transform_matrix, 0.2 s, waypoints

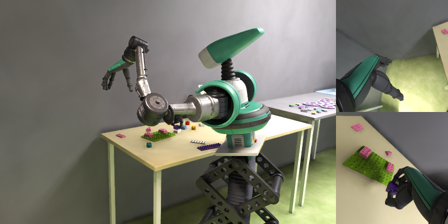R 466 -369 810, 1 -1 -100, 89 -45 1, 16, tips 17 25 107, 18 67 108, 6 45 63, -10 42 56, -22 41 51. L 489 263 1164, 0 0 -100, -100 0 0, 96, tips 15 12 123, 21 -106 124, 4 -106 125, -13 -107 122, -28 -104 102. Base. Camera -289 1503 1428, 39 -89 -25, -91 -40 2
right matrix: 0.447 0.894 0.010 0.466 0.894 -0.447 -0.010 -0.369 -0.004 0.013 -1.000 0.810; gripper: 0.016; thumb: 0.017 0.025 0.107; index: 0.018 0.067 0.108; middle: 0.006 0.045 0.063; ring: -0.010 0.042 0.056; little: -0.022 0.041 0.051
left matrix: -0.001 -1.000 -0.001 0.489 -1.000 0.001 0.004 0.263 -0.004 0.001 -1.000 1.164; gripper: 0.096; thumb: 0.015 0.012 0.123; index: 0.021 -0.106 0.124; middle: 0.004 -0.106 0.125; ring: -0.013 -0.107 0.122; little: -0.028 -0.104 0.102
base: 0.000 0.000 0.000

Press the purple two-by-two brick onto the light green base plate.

right matrix: 0.384 0.923 0.011 0.507 0.923 -0.384 0.000 -0.335 0.004 0.010 -1.000 0.804; gripper: 0.000; thumb: 0.018 0.037 0.102; index: 0.019 0.053 0.102; middle: 0.006 0.045 0.062; ring: -0.011 0.043 0.056; little: -0.021 0.040 0.052
left matrix: -0.002 -1.000 -0.002 0.489 -1.000 0.001 0.003 0.263 -0.003 0.002 -1.000 1.164
